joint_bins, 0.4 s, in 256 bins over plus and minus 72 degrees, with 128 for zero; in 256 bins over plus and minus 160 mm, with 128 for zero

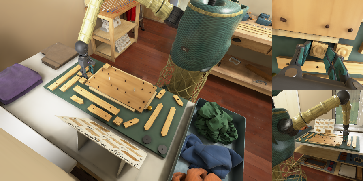R joints 128 40 13 95 -54 -44 -77, 749 -470 42, 0 0 -100, 99 10 0, 53. Torso joints 613. Base. Camera 1118 338 825, -50 -41 -76, -69 72 7

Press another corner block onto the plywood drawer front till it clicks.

128 127 128 128 128 128 129 30 128 128 128 128
